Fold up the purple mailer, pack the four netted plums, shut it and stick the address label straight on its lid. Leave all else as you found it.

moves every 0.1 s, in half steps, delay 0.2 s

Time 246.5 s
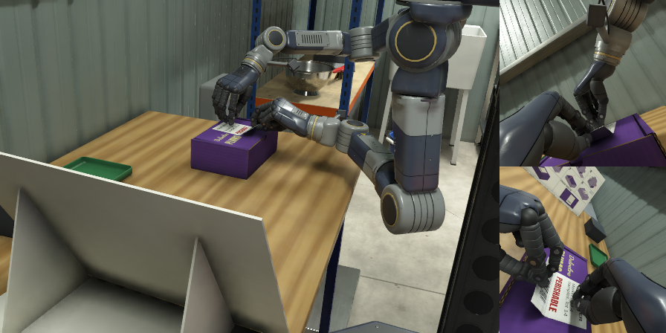C523 R493601569480597489444479420000t514545622i523550625m504549624r488551622l473553609e584560632 L510600561424552538555583495000t515460623i523451625m506448625r490457556l478458551e579605463

R507516495t502497501i504497500m499500500
R499520496i501498500
R497520497t500498500
R499518498t501511494i499491496m501496498
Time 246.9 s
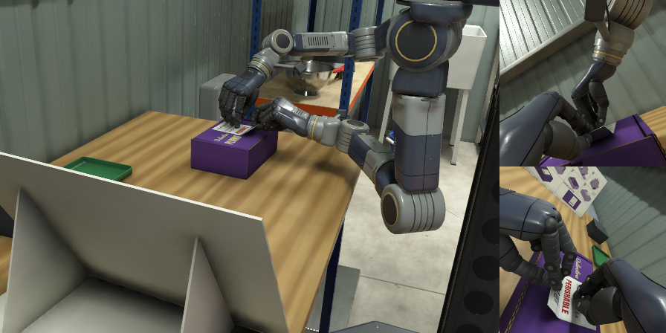C523 R497603568479597489444479420000t514544622i522552626m504550625r488551622l473553609e587560633 L510600561424552538555583495000t515461624i523451625m506448625r490457556l478458551e579605463

Rt504525487i498483492m501492496
Rt505532482i497479489m501490495
hold
Ri502479489m503491495 Lt502491497i500503499m500504498
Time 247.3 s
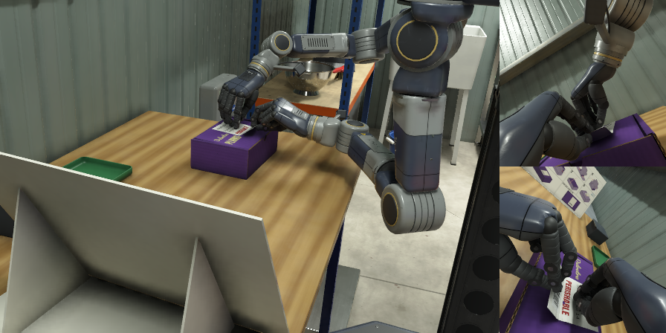C523 R497603567479597488444478420000t512546621i518551625m503549625r488551622l473553609e587561632 L510601561424552538555583495000t515461624i523451625m506448625r490457556l478458551e579605463

L504496499t501497499i500501500m500501499
Rt507527483i499479489 L504494499t500501500i500499500m500499500
Rt508528483i499478489 L502492499t500502500i500498500m500498500
Rt506524485i499481491m502491495 L502492499t500500499i500499500m500499500
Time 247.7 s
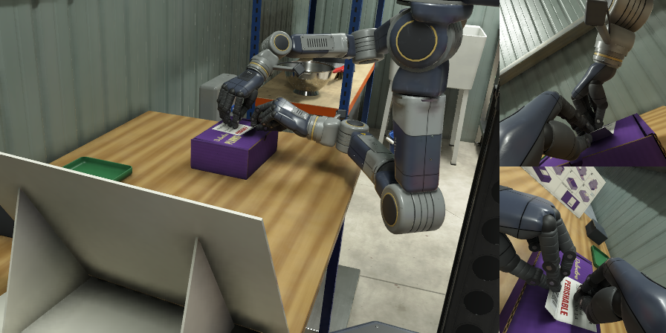C523 R496603567479597488444477420000t512549620i520551625m503550625r488551622l473553609e587561632 L510600561424552538555583495000t515461624i524451625m506447625r490457556l478458551e579605463

Rt505517491i500486494m502493497 L502492499t500500499i500496501m500498500
Rt503509495i500490497m501495498 L504492499t500501499i500493501m500496500
Rt501500499i499495499m500498499 L511490496t501507500i501481501m500491500r500501502l500501501
Rt499491502i497503501m499500500 L519486493t501504500i501487501m500496500r500503504l501503503
